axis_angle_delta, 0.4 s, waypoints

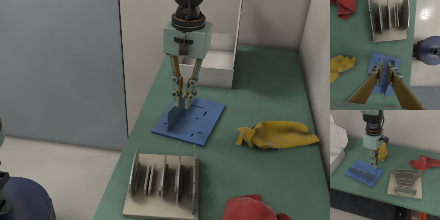R 819 34 141, -2 1 -100, -99 12 2, 16. Camera 937 -884 743, -15 81 -57, 98 19 1

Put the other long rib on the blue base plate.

position: 4.1 -14.5 -0.3; rotation: -0.06 -0.11 0.99 8.7
